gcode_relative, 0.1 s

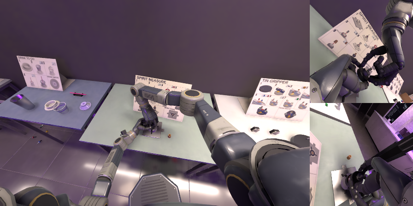R 464 -47 120, 0 1 -100, -89 -46 0, 35, tips 15 21 125, 23 72 125, 7 72 125, -10 40 66, -21 39 60. L 464 -45 96, -1 -100 0, -100 1 0, 28, tips 16 -18 124, 16 -75 126, 7 -45 62, -10 -43 56, -22 -42 50. Base. Head -9 50. Camera 110 -11 729, 64 -10 -76, -15 -99 0

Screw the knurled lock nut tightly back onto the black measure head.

T1 G91 G1 X0.1 Y-0.4 Z-0.3 A0.0 B0.0 C0.3 S26.0
T1 M100 (thumb) 0.0 2.0 0.0
T1 M100 (index) 0.0 -2.0 0.0
T1 M100 (middle) 0.0 -2.1 0.0
T2 G91 G1 X0.0 Y0.0 Z0.0 A0.0 B0.0 C0.0 S12.8
